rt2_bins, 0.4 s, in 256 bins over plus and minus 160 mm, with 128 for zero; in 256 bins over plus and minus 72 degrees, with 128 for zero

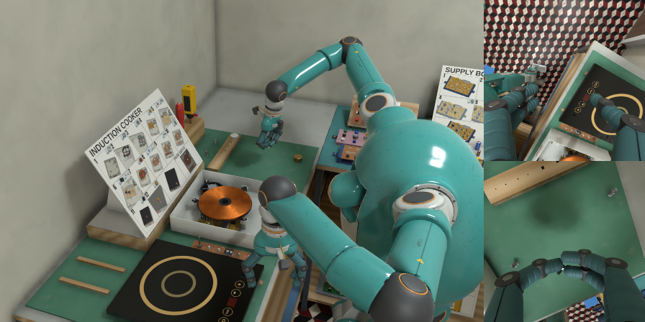R 369 -429 94, 10 -15 -98, -58 -81 6, 0, tips 0 -10 130, 12 4 129, -12 7 131. L 341 292 198, -1 0 -100, 98 18 -1, 78, tips 0 48 146, 12 -47 147, -12 -47 147. Base. Camera 366 1004 976, 5 -83 -55, -100 -7 1

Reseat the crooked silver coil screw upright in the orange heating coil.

0 110 129 128 122 125 94 254 128 128 128 128 128 128 128 128 128 128 128 128 128 128 128 97 128 128 128 128 128 128 128 128 128 128 128 128
